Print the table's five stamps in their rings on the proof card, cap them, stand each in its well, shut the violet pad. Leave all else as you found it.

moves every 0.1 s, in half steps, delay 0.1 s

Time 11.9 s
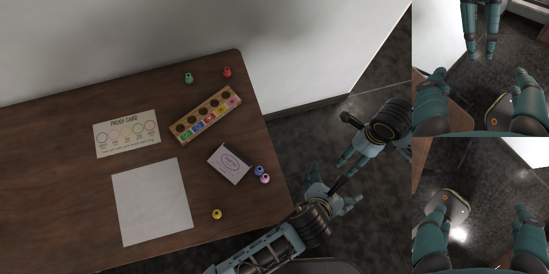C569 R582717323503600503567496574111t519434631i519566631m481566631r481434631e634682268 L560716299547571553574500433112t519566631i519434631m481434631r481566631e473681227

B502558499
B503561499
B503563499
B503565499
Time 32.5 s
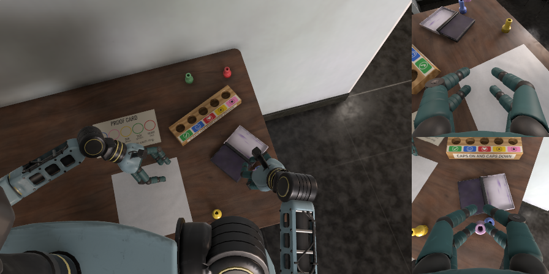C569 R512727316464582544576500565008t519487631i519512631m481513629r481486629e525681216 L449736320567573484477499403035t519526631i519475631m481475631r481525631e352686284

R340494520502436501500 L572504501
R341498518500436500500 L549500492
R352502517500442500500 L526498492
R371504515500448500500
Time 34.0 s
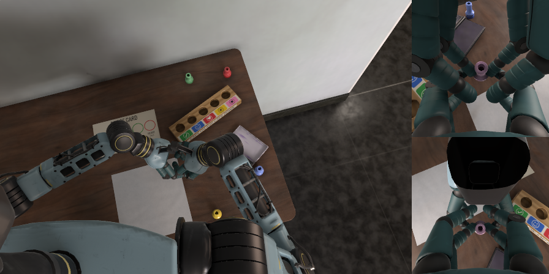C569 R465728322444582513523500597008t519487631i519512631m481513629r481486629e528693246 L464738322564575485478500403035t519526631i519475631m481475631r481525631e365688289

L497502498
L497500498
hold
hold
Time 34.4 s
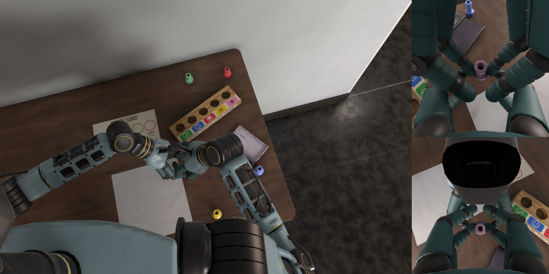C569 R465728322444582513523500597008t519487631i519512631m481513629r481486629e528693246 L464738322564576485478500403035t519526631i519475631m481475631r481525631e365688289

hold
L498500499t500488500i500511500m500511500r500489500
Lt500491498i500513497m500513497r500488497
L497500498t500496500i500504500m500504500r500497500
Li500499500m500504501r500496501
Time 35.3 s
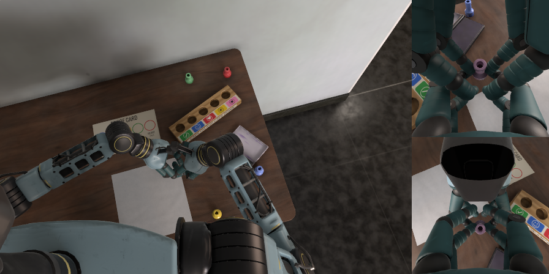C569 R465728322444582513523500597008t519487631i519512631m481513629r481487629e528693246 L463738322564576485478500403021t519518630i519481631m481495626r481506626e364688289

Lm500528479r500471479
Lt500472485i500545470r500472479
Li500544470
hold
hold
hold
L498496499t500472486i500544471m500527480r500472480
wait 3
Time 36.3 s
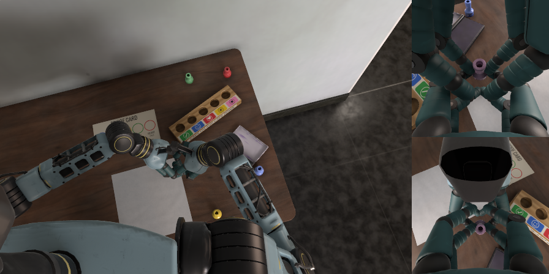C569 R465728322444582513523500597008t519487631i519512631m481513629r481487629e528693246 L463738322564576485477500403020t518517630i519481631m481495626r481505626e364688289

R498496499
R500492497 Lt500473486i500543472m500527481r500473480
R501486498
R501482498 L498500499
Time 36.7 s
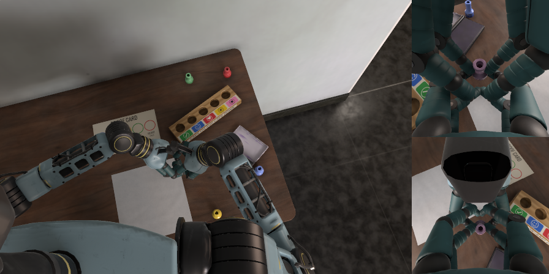C569 R465727322444582513523500597008t519487631i519512631m481513629r481487629e528693246 L463737322564576485477500403020t518517630i519481631m481495626r481505626e364688289

R501480498
R501476498
R501476498 Lt500473487i500542473m500526481r500474481
R507478498 L500500497500500503500
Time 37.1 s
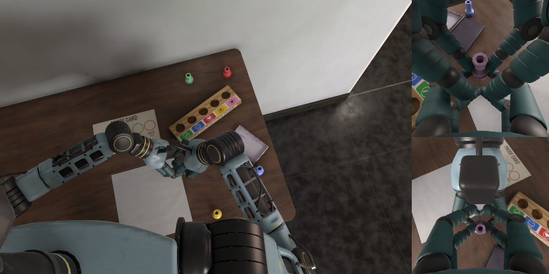C569 R465724322444582513522499597008t519487631i519512631m481513629r481487629e528693247 L463738322564576485478500403020t518517630i519481631m481495626r481505626e364688289

R532484494500504497500e510494487 L500500497503502512500
R565494494500514497500 L501498498507502528500
R596510505499534494500 L504498498511500546500
R616528519498554493500 L506498499514500558500
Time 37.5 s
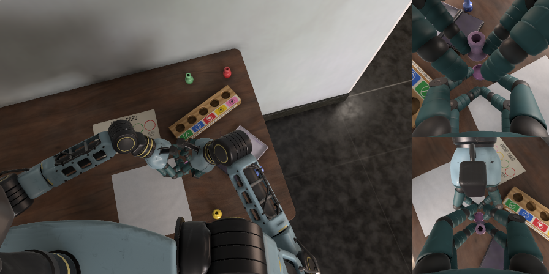C569 R472722322446582516527499596008t519487631i519512631m481513629r481487629e530692245 L463738322556582487477500403020t518517630i519481631m481495626r481505626e366687290

R620538530499566492500 L506500499516500565500
R612544531497566490500 L504500501518500566500
R582548524499552492500 L503500500517500560500
R551550516499534494500 L503502500513498552500t500474488m500525482r500475482
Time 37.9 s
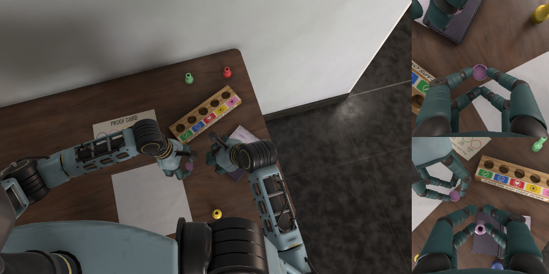C569 R492728327458585532559499581008t519487631i519512631m481513629r481487629e530689235 L464739322522597495477500403020t518517630i519481631m481495626r481505626e378683298

R525544506500518497500 L501512498510498537500
R509532502500508497500 L500520497506500522500
R500522500 L500520497
R498518499 L500514497i500541474
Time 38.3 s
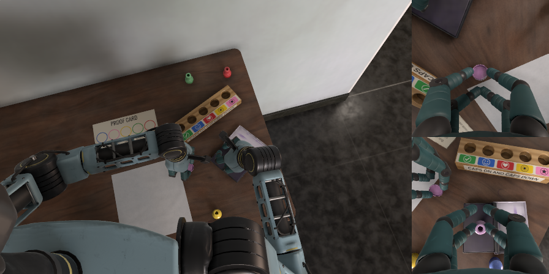C569 R497735329463586536568499573008t519487631i519512631m481513629r481487629e528690233 L463741322501600500477500403020t518518630i519481631m481495626r481505626e389680301

R498514499 L500506497500500500500
R498512499 Lm500525483r500475483
Lt500474488i499540475
Lm500524483r500476483
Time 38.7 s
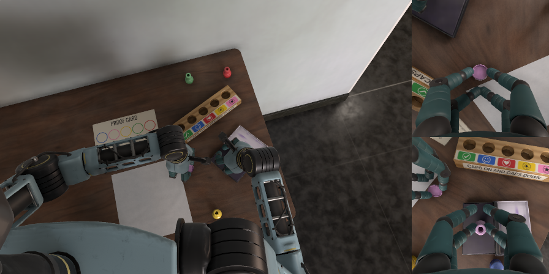C569 R497737329464586536568498573008t519487631i519512631m481513629r481487629e527690233 L463742322500600500477500403020t518518630i519481631m481495626r481505627e391680300

Li499540475
R500508497
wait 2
L500498500t500487495i500523491m500513493r500487493
L500496500t501500500i500501500m500501500r500500501
Re528486503 Lt500502500i500498500m500498500r500502500
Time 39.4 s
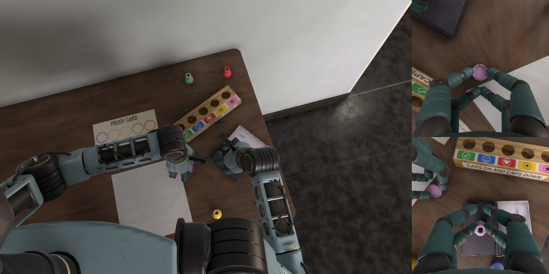C569 R497737329464586536568498573008t519487631i519512631m481513629r481487629e527690233 L463743322500600500477500403021t518518630i519481631m481495626r481505627e391680300

Re562468511 Lt500504500i500496500m500496500r500504500
Re587450521 Lt500507500i500493499m500488501r500512501
Re593442530 Lt500508501i500493500m500485503r500514503
Re588436536 Lt500503500i500498500m500486503r500513503e501494506
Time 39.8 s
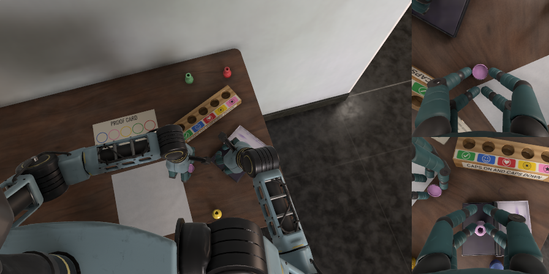C569 R497737329464586536568498573008t519487631i519512631m481513629r481487629e535686235 L463742322500600500477500403030t518523631i519476631m481490627r481511628e391680300

Re582434541 Lm500490502r500509502
R500502497e562446534 L498498499t500499500r500506501
R500496497e537464520 L498496499m500496501
R498488496 L492478494498500496500
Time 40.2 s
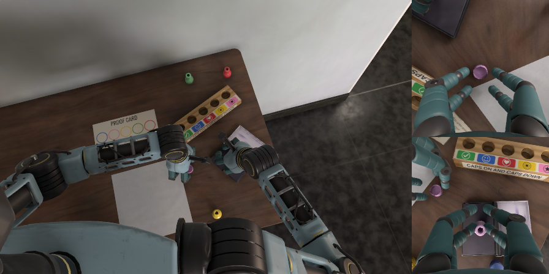C569 R497737329464586536568498573008t519487631i519512631m481513629r481487629e549675242 L464742322500600500477500403036t518526631i519474631m481476630r481524631e390679301

R497480498 L484456488498500489500
R480468497 L462446474493500472500
R452464497 L437450460489500454500
R412470497 L417462447484500441500
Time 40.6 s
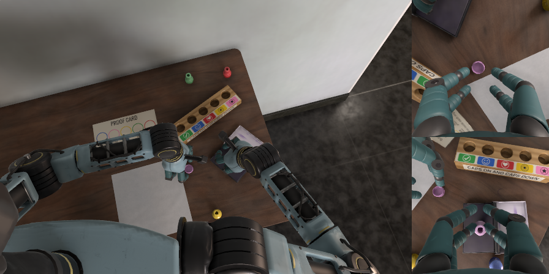C569 R496734329463586536568498573008t519487631i519512631m481513629r481487629e552673243 L462737321507600499477500403035t518526631i519474631m481474631r481525631e384680301

R378482499 L409472441483500432500
R356492505 L410478440482500431500
R348496509 L413482439483502432500
R346498515 L422484447484502438500
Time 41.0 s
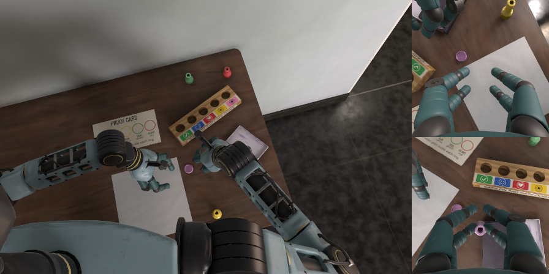C569 R478731329464586536568498573008t519487631i519512631m481513629r481487629e543683247 L448731311543590490477500403035t518526631i519474631m481474631r481525631e354684289

R347498520 L432488454486500445500
R348498529 L448490466490498457500
R352500537 L462494477493498470500
R354500545 L480496487
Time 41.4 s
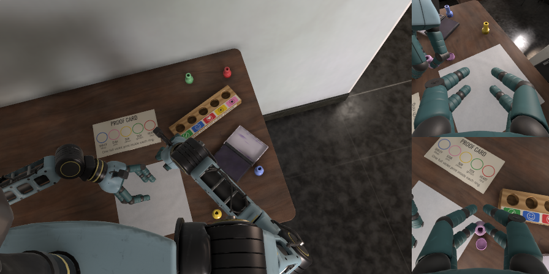C569 R452731332464586536568498573008t519487631i519512631m481513629r481487629e523696257 L437728303570570483477500403035t518526631i519474631m481474631r481525631e334679273

R357500550
R360500557 L497500498500500497500
R365500563e385484579
R376502562e399472577 Le498496506
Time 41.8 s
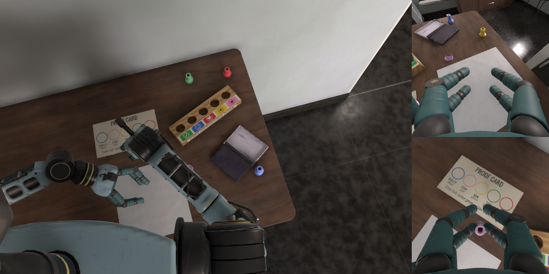C569 R426731341464586536568498573008t519487631i519512631m481513629r481487629e501699270 L434727301574564483477500403035t518526631i519474631m481474631r481525631e331677270

R392506557e417464573
R422512544e443466560
R450518530e472472547
R478518516e492484531
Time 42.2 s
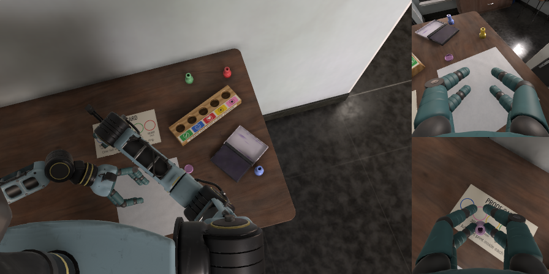C569 R406732351464586536568497573008t519487631i519512631m481513629r481487629e485693283 L434727301575564483477500403035t518526631i519474631m481474631r481525631e330676271

hold
hold
hold
R503500500
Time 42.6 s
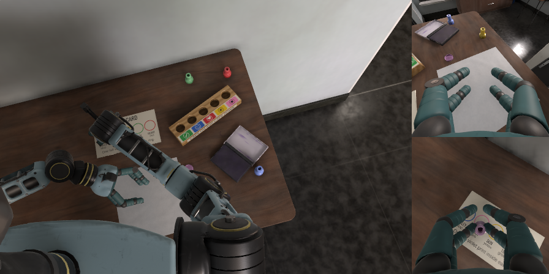C569 R403734353464586536568498573008t519487631i519512631m481513629r481487629e483691286 L434727301575564483477500403035t518526631i519474631m481474631r481525631e330676271

hold
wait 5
R504498498 L504500498
hold
L505500496
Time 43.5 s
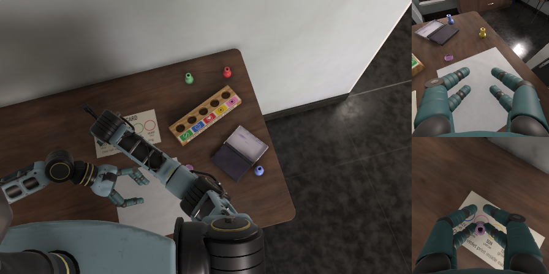C569 R403734354464586536568498573008t519487631i519512631m481513629r481487629e484691286 L434727301575564483477500403035t518526631i519474631m481474631r481525631e330676271

hold
hold
hold
R498504503502500501500
R496510509503500502500
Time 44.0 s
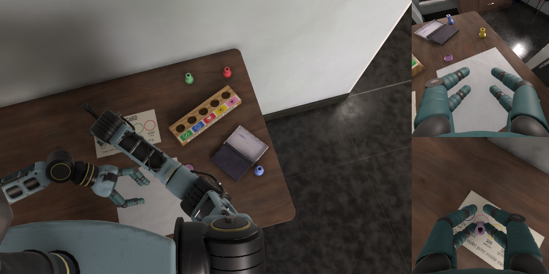C569 R404734354464586536568498573008t519487631i519512631m481513629r481487629e484692286 L434728301575564483477500403035t518526631i519474631m481474631r481525631e330676271

R496514509
R498514506
R500514500502500501500
R501514498
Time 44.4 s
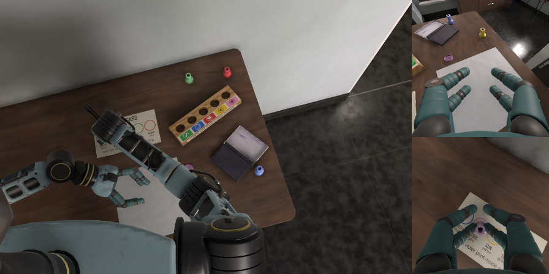C569 R403737355463585537568498573008t519487631i519512631m481513629r481487629e483691287 L434728301575564483477500403035t518526631i519474631m481474631r481525631e330676271

R501514498
R501512498
R501510498
R501512498
